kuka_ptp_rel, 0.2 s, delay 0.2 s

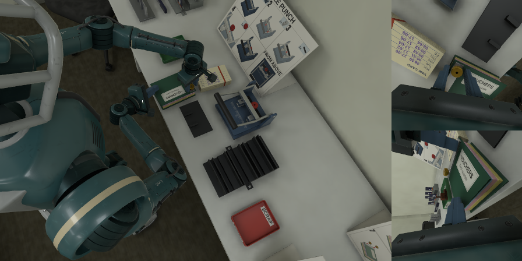R joints 31 -1 -90 84 143 76 -26, 422 130 856, 91 18 -37, -25 -49 -84, 0. L joints 67 9 -83 60 68 -82 141, 536 38 863, 1 1 -100, -100 1 -1, 34. Torso joints 464. Base. Camera 132 -342 1745, 30 24 -93, 72 -69 5

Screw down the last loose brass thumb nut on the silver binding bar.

R: GRIP(0.2)
L: PTP_REL {A1 0.22, A2 -0.12, A3 -0.33, A4 -0.25, A5 0.34, A6 0.18, A7 -6.55}
L: GRIP(23.4)
